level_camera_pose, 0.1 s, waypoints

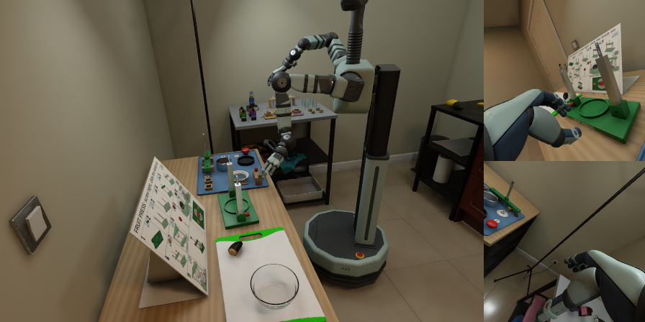R 192 371 1764, -8 99 -8, -99 -8 10, 81, tips 13 -10 103, 18 89 104, 3 90 105, -11 90 102. L 44 589 1023, -58 77 -26, 15 42 90, 31, tips 13 -18 104, 20 -61 105, 5 -61 105, -8 -34 55. Base. Camera 1529, -3 45 89, 100 7 0
R548593691492599492401492510081t500500500i500500500m500500500r500500500 L511647506442577474515542590031t500500500i500500500m500500500r500500500 B500500500

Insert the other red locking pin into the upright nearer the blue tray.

L509647516465589472546543578030t500501500m500499500
